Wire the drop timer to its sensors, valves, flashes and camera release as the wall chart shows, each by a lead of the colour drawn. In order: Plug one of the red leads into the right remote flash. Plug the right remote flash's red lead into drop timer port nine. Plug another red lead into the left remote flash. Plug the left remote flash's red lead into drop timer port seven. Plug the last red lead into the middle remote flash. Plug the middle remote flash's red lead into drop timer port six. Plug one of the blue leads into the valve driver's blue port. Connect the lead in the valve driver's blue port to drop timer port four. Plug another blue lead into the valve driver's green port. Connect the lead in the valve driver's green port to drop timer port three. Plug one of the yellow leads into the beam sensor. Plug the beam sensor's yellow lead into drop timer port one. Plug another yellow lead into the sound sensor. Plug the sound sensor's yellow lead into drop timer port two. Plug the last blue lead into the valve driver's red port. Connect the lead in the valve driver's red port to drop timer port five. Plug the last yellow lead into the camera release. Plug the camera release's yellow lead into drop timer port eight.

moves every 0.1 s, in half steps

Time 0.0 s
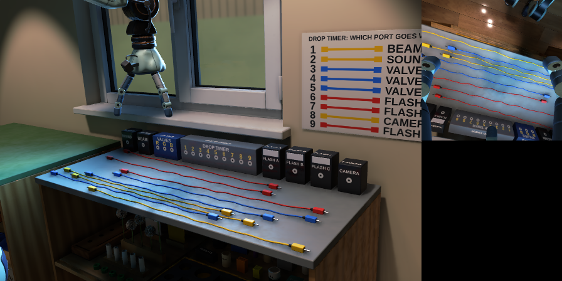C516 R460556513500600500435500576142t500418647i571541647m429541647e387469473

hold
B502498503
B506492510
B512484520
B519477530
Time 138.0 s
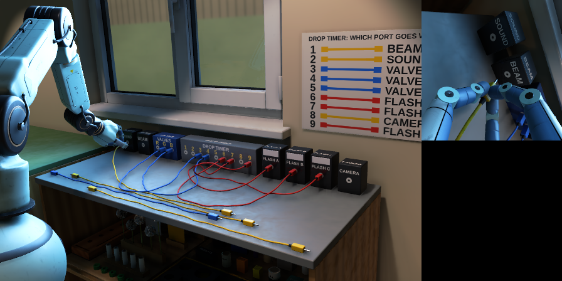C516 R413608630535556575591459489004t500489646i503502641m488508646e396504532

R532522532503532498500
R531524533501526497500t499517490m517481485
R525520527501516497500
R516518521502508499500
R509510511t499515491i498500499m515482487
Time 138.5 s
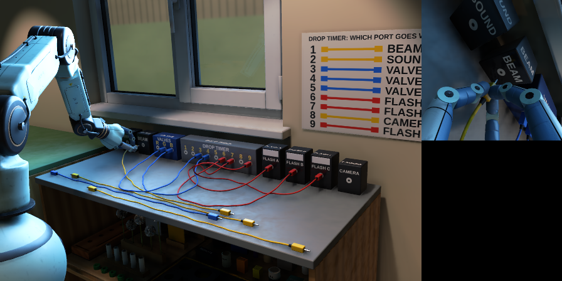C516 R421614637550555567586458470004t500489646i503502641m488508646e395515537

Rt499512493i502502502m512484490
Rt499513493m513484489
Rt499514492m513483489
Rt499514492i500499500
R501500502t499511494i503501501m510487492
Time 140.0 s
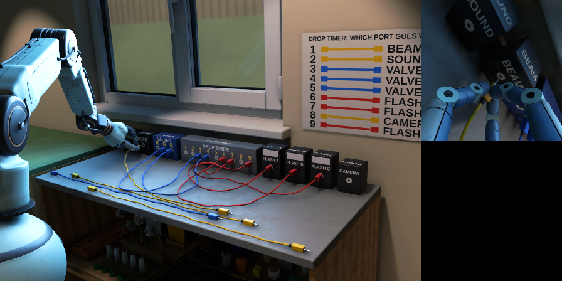C516 R422614640548561563587461471005t500488646i504503642m488509646e396516537

R504498502497502502500t499511494i498499499m511486491
R504500507497502502500t499510495i500500501m509488493
R505500508t499509496i502501502m508489494
R506500510t499510495i501500500m509488493
R509498511t499509496i501501500m508489494
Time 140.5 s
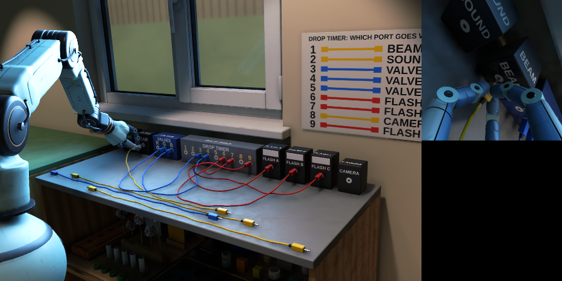C516 R424614641548562561587461471006t500488646i505503643m488509646e396518538

R510500512i498499499m509489494
R511500514t499510495i497498498m510489493
R512500516t499512494i495497497m512487492
R512502516t499513493m513486490
R512502516t499515492i494496496m515485489
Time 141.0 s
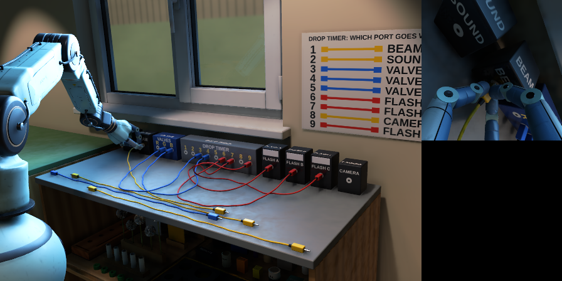C516 R425614644548563561588461471005t500488646i503502641m487507646e397520538

R514502515t499516491i492495495m518484487
Rt499518490i491494494m520484486
Rt500517490i490494493m522488486
hold
hold
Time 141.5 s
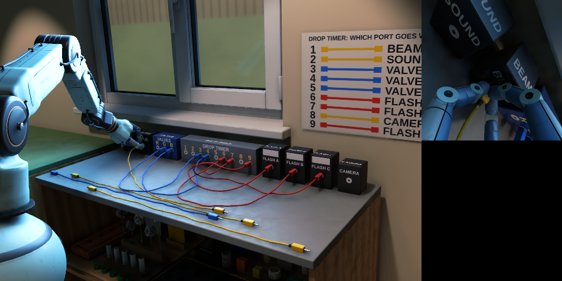C516 R426614645548563561588461471004t500488646i502501641m487507645e397521539

hold
R505502504t500509496i495497497m511493494
R502502499t500500501i499500500m501500500
R501502497t500498500i502501500m498501500
R500500496t500496499i504502500m497502500
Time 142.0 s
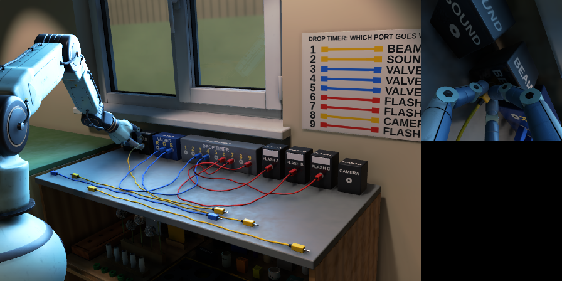C516 R426614644548562561587461471007t500486647i503502641m486509646e397520539

R497490488t500496499i505503500m496501499
R495480477m497501500
R498468456500508500500m500499500
R506464435500518500500m501499500
R518464417500526500500t500498500i505503503m501500500
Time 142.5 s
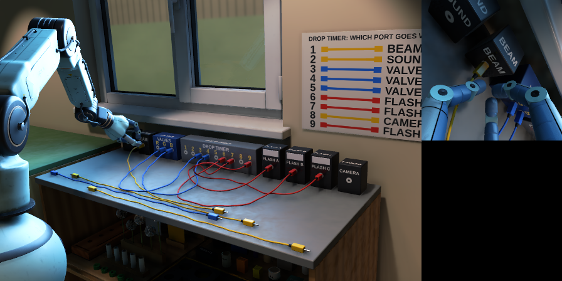C516 R426607632553562558585461464014t500483646i508504641m484509645e397510535

R529470408497532499500i507504505m499501501
R535476404497538499500t500498501i508504505
R542480402498538501500i506503503
R545486404498538501500i504502501
R548490405497538499500t500499500
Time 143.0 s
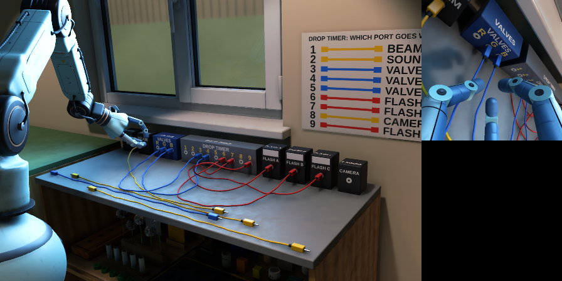C516 R437601606568563538569462439023t500480647i517509646m483510646e398496527

R552494403497538499500
R553496404498538501500
R554496406500538500500
R555498405499540498500
R555500405497540499500
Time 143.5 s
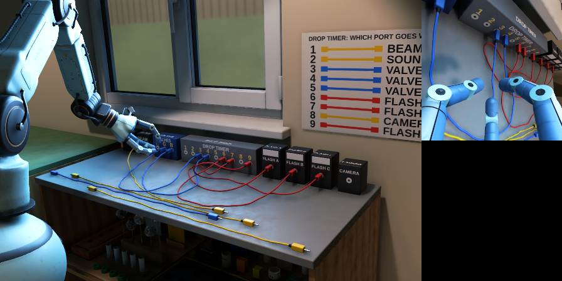C516 R451600579577563513545462419025t500479647i517510646m483510646e402490522

R556504407498538501500
R558504408498538501500
R559506410498536501500
R560506409498538501500
R559508410500538500500
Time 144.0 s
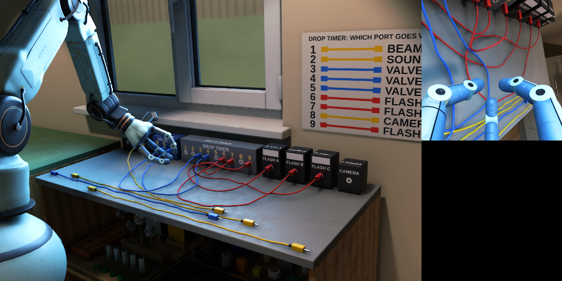C516 R466602553576564486516462409025t500479647i517510646m483510646e411487518

R558510413500536500500
R560512412500536500500
R561514411498536501500
R561518413498536501500
R562520415500536500500
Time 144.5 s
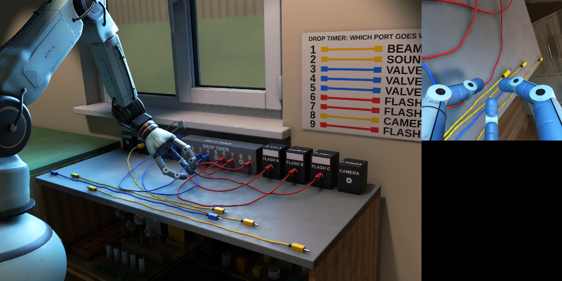C516 R482606528566564462485462409025t500479647i517510646m483510646e423489515

R561524418499536498500
R556528428499530498500
R546528442500522500500
R533526460500512500500
R522522474500506500500
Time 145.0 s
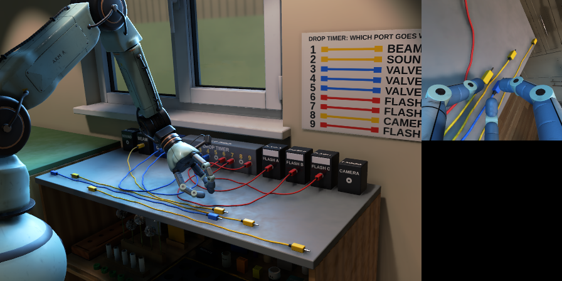C516 R494613512557564449466462414025t500479647i517510646m483510646e435494512

R510512489
hold
hold
hold
hold
R506504494500494500500
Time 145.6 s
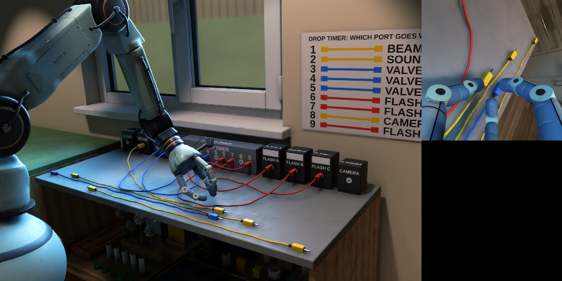C516 R494614511557564449466462414025t500479647i517510646m483510646e436496512

R513508487500490500500
R517514482500482500500
R516520480500478500500
R512528482500482500500
R510530486500488500500
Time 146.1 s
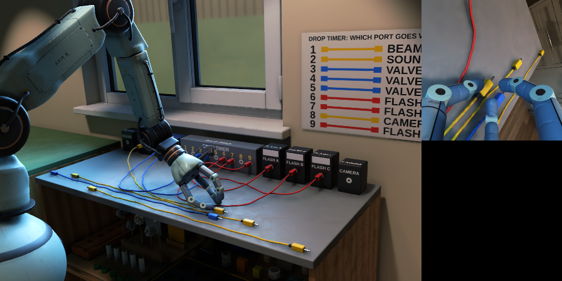C516 R498619507564564458479462410025t500479647i517510646m483510646e439497511

R509526492
R506518494
R503510498
hold
Rt500509500i492496500m506495501
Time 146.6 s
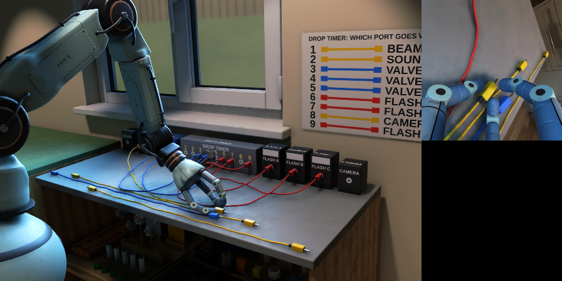C516 R499622506565564459481462410022t500481646i517510646m485511646e441499512

Rt500503499i495497498m503496499
Rt500510496i486492493m511491494
Rt500516492i480488487m519486487
Rt500515493i484491490m516488489
Rt500511495i493496497m511490493
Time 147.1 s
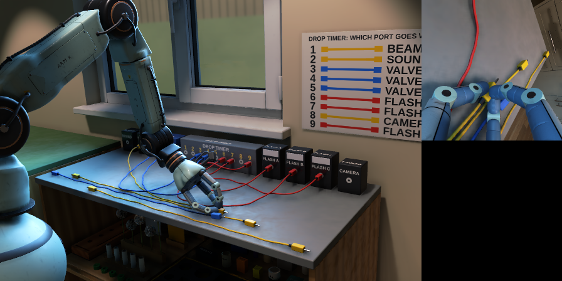C516 R500622506565564459481462410004t500487645i504502641m491509645e441500512

Rt500512494i492496496m514488491
Rt500513493i491495494m516487489
Rt500515492i489493492m519486487
R498494501
R496478505
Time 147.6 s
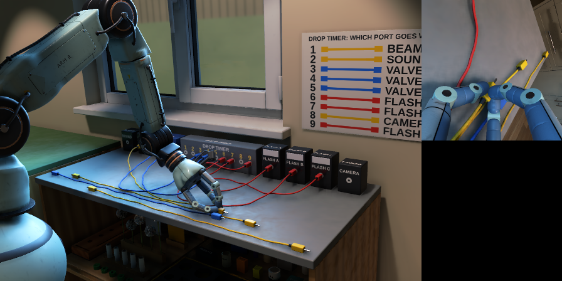C516 R499621506565564459481462410003t500488645i503502641m491509645e441499511

R489460516500494500500i489494492
R479446530500484500500
R472444544499476498500
R464450559499468498500
R458458572498462497500
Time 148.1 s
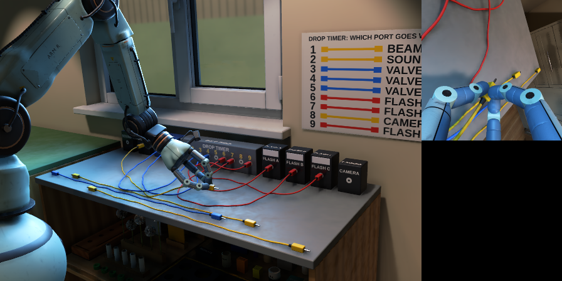C516 R493608518573563473499461408003t500488645i503502641m491509645e432488509

R457468578498462497500
R458476579501462497500
R458484579501462497500
R458488582501460497500
R459490584501460497500
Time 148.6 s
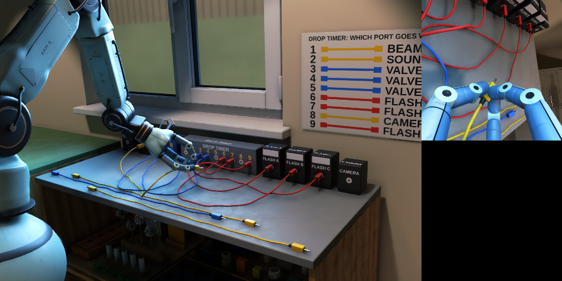C516 R482603540579561500531460414003t500488645i503502641m491509645e422484510

R462494581501462497500
R461496584501462497500
R461500584501460497500
R463504583502460496500
R468506583502460496500
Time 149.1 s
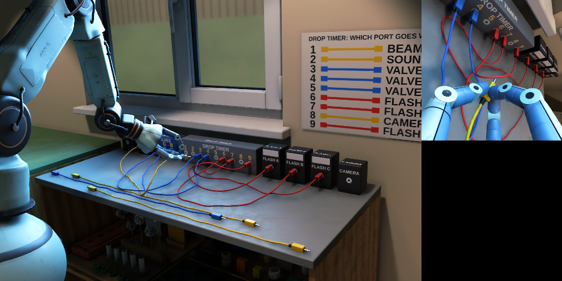C516 R472602564576558529558459430003t500488645i503501641m491509645e417485514

R467510585502460499500
R471512585502462499500
R474514586503462498500
R478520583503460498500
R483524585503460498500
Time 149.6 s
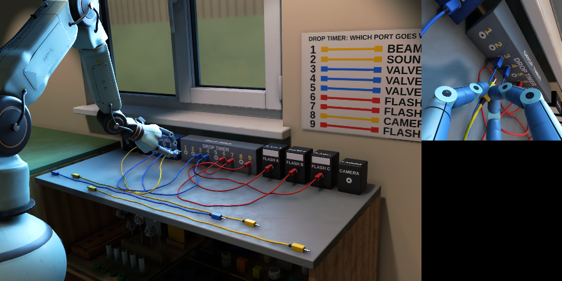C516 R464606588562556554578458454003t500488645i503501641m491509645e417491519

R491528579502464499500
R500532574503468501500
R507532559503476501500
R512526540
R511516521
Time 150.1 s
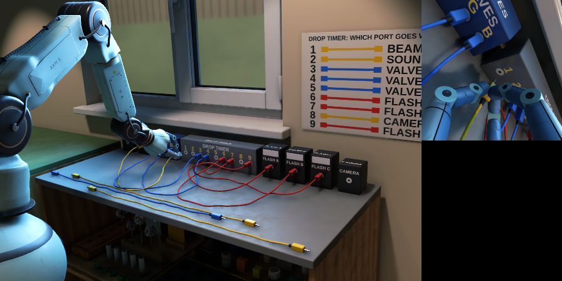C516 R465614605550555567586458470003t500488645i503501641m491509645e422501525

hold
hold
hold
R502502503502502499500
R503502505503508498500
